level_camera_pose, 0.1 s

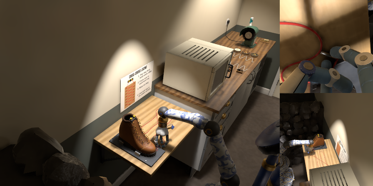R 204 1223 1237, 1 98 -20, 2 -20 -98, 24, tips 0 28 102, 14 8 147, -14 8 147. Base. Camera 2038, 3 54 84, 100 -5 0
R551806559501598480502480402024t500500500i500500500m500500500 B500500500

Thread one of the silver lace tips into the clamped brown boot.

R551806560501598480502480402026m499500502
